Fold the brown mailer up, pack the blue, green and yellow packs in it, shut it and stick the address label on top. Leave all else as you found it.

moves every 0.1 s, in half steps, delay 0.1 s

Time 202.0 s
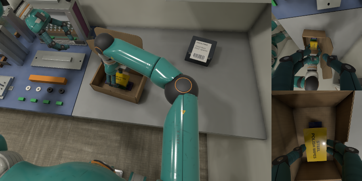C564 R463667344500600500465500406051t500464645i512532646m488532646e521608297 L419622364556581483531498595030t500524645i512477647m488477646e349592311

R500520500
R500512500
R500504500
hold
hold
hold
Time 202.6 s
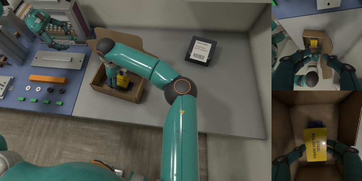C564 R463669344500600500465500406051t500464645i512532646m488532646e521610297 L419622364556581483531498595030t500524645i512477647m488477646e349592311

R500502500
R500504500
R500506500
R500500500
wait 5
Rt500515497i500489498m500488498
Rt500507499i500495499m500495499
Rt500499500i500501500m500501500
Rt500498500i500502500m500502500
Rt500497500i500503500m500503500
Rt500497500i500503500m500503500
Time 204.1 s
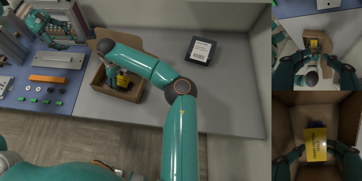C564 R463669344500600500465500406057t500461645i512535646m488535646e521610297 L419622364556581483531498595030t500524645i512477647m488477646e349592311

hold
Rt500499500i500503500m500503500
Rt500501500m500503500
Rt500501500i500502500
R500498500
R498490499
R499478497
R498456495
